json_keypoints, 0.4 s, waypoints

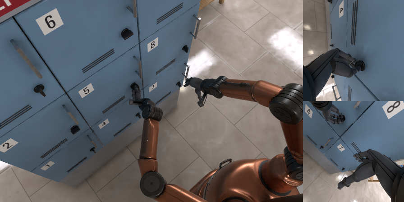R 535 -120 963, 0 0 -100, 100 0 0, 81, tips 13 -10 103, 18 89 104, 3 90 105, -11 90 102. L 744 67 921, 88 -47 -1, -15 -32 94, 5, tips 14 -31 103, 17 -49 106, 3 -49 105, -11 -46 102. Camera 237 374 2059, 32 -26 -91, -64 -77 -1
{"right": {"points": [535.4, -120.0, 1082.5, 485.0, -120.0, 962.6, 585.6, -120.0, 962.5], "thumb": [12.5, -10.3, 103.3], "index": [17.8, 89.0, 104.3], "middle": [3.3, 89.6, 105.3], "ring": [-10.6, 89.9, 102.2]}, "left": {"points": [638.7, 123.5, 923.2, 742.5, 62.9, 933.2, 746.4, 70.8, 909.8], "thumb": [13.7, -31.1, 103.4], "index": [17.3, -48.7, 105.5], "middle": [3.1, -48.8, 104.6], "ring": [-10.9, -45.8, 101.6]}}

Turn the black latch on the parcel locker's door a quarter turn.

{"right": {"points": [535.3, -120.5, 1082.6, 485.0, -120.4, 962.6, 585.6, -120.4, 962.6]}, "left": {"points": [640.5, 119.3, 906.6, 744.2, 63.8, 932.3, 747.4, 64.2, 912.6], "thumb": [13.7, -49.1, 96.4], "index": [16.6, -33.5, 99.3], "middle": [3.5, -43.4, 102.0], "ring": [-10.0, -43.1, 100.4]}}
